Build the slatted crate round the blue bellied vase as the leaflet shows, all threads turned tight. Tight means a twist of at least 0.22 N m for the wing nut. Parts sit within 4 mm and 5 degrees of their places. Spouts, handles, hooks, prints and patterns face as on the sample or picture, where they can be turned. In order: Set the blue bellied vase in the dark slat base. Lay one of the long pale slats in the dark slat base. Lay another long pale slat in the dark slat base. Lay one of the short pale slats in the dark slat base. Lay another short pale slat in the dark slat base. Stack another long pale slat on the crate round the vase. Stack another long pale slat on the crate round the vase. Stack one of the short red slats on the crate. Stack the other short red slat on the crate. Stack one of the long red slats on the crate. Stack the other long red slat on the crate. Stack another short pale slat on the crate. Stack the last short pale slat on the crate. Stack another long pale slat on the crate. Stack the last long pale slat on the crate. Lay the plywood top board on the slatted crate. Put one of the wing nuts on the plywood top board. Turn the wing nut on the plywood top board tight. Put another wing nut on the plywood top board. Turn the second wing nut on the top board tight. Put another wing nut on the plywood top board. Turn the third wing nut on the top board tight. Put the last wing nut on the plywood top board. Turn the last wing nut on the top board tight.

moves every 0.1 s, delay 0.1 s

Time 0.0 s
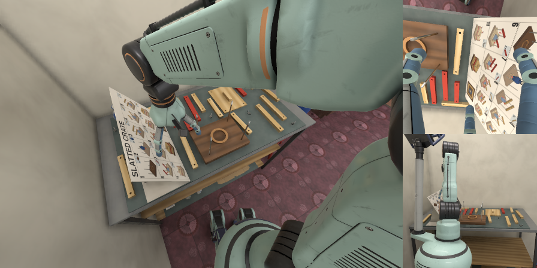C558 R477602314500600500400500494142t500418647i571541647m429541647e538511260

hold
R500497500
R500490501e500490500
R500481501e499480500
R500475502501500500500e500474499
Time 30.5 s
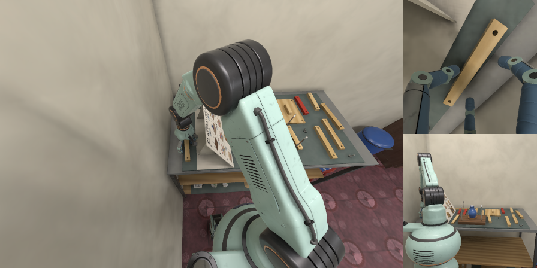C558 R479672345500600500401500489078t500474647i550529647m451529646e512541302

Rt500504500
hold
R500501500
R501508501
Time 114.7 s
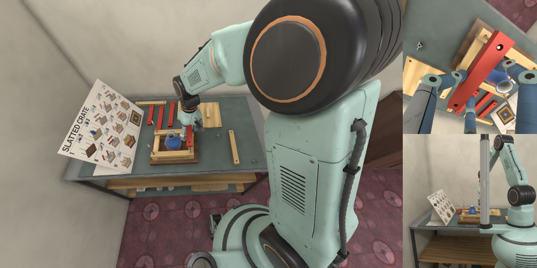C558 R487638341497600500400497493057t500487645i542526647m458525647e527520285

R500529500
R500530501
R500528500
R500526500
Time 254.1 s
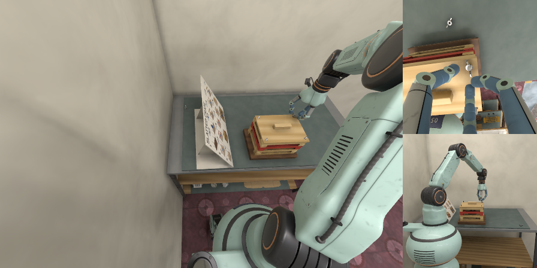C558 R617634364500600500587500451022t500475649i501510641m480511646e579529297

R503500502500446500500
R503500502500446500500t500502499
R503500503500445500500
R502500503500445499500
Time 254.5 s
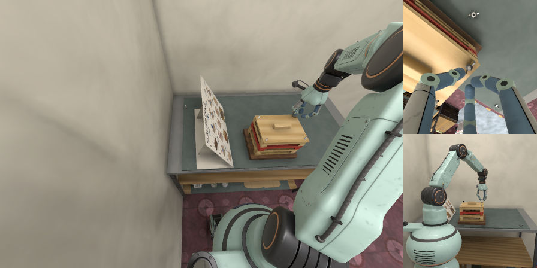C558 R618634365500600500595500532017t500483647i501510641m480511646e580530297

R501501503500445499500
R500500504500445500500
R499500504499445500500
R499500504500445500500
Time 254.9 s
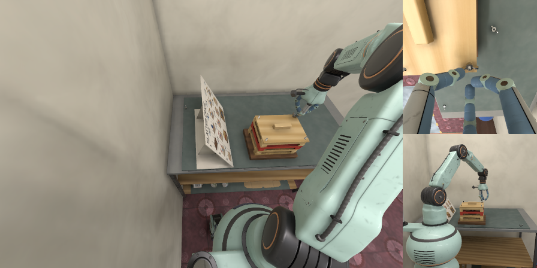C558 R618634366500600500541500591017t500482646i501510641m480511646e581531298

R498500504500445500500
R497500503500445500500
R497500502500449500500
R498500501500468500500
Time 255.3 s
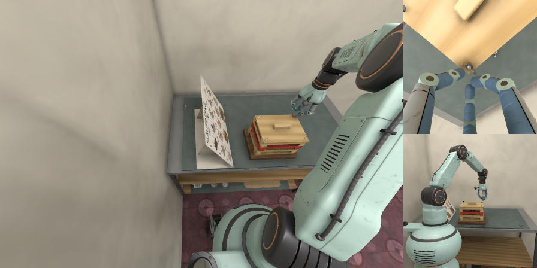C558 R617634368500600500461500592017t500482646i501510641m480511646e580532299

R499500500500489499500
hold
R500500500500500500500
hold
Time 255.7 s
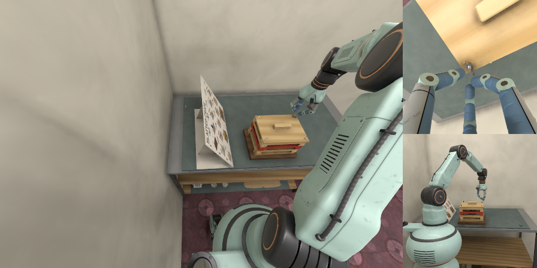C558 R617634368500600500444500583017t500482646i501510641m480511646e580532299

hold
Ri513498505
hold
Ri511498505
hold
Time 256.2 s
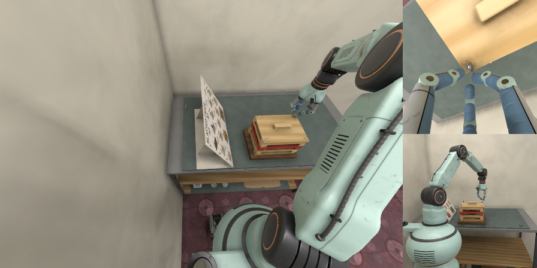C558 R617634368500600500444500583019t500483646i509508644m480511646e580532299

hold
hold
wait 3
R500505500
R500509500
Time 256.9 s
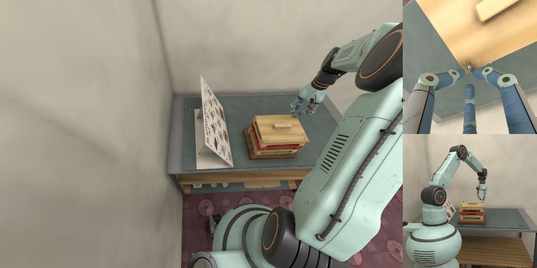C558 R617634368500600500444500583021t500483646i513508647m480511646e580532299

R500510500
R500508500
hold
R500501500
